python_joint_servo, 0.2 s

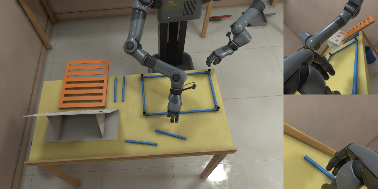R joints 53 32 -54 81 12 -74 77, 739 -124 857, 24 -6 -97, 91 -33 24, 29, tips 17 24 123, 26 70 125, 6 69 124, -13 40 67. L joints -8 82 -5 140 107 -31 -37, 424 146 881, 17 -39 -91, -37 83 -42, 35, tips 17 -21 123, 26 -72 124, 6 -72 125, -13 -40 67. Torso joints 568. Base. Camera 1275 -282 2051, -51 -1 -86, 9 99 -6
right.servo_j([0.923, 0.557, -0.944, 1.408, 0.206, -1.293, 1.348])
right.gripper.move(0.029)
right.move_thumb(0.017, 0.024, 0.123)
right.move_index(0.026, 0.070, 0.125)
right.move_middle(0.006, 0.069, 0.124)
right.move_ring(-0.013, 0.040, 0.067)
left.servo_j([-0.137, 1.430, -0.091, 2.441, 1.876, -0.545, -0.648])
left.gripper.move(0.035)
left.move_thumb(0.017, -0.021, 0.123)
left.move_index(0.026, -0.072, 0.124)
left.move_middle(0.006, -0.072, 0.125)
left.move_ring(-0.013, -0.040, 0.067)
torso.move(0.568)
base.move(0.000, 0.000, 0.000)

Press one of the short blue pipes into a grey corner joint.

right.servo_j([1.039, 0.474, -0.908, 1.118, 0.394, -1.229, 1.205])
right.move_thumb(0.017, 0.024, 0.124)
right.move_index(0.025, 0.070, 0.125)
left.servo_j([-0.137, 1.429, -0.090, 2.440, 1.878, -0.546, -0.650])
left.move_ring(-0.013, -0.041, 0.066)
